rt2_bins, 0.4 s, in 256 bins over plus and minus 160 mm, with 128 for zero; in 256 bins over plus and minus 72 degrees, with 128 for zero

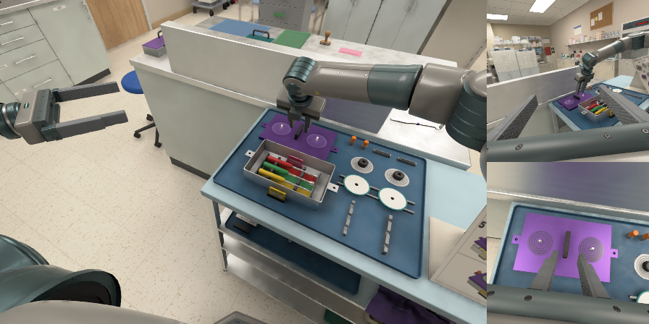R 762 40 93, 43 -8 -90, -18 -98 0, 40. L 448 437 306, 72 -69 -7, -69 -72 4, 128. Base. Camera 128 28 600, 62 21 -76, 32 -95 0

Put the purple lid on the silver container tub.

0 146 127 119 128 128 128 181 128 128 128 128 128 128 0 128 128 128
